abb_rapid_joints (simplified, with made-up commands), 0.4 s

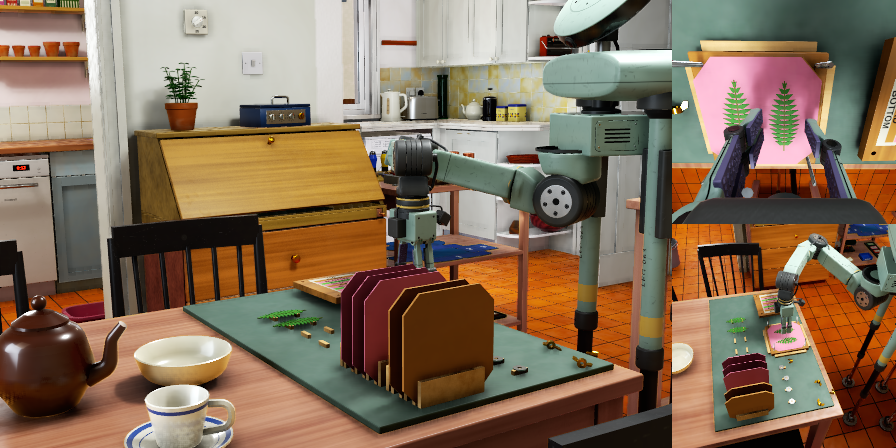R joints 46 100 -78 126 -75 94 -122, 585 119 822, 0 0 -100, 39 -92 0, 51. Torso joints 544. Base. Camera 946 1600 1199, -14 -98 -16, -99 15 -2
MoveAbsJ [46.1,100.5,-77.8,125.6,-74.5,93.6,-121.7], v10, fine, tool0;
g_MoveTo 51.4;
Set_torso [544.4];
Set_base [0.0,0.0,0.0];

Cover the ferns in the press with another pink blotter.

MoveAbsJ [41.3,103.7,-74.6,120.0,-70.5,96.1,-121.1], v150, fine, tool0;
g_MoveTo 46.4;
Set_base [0.1,0.0,0.0];
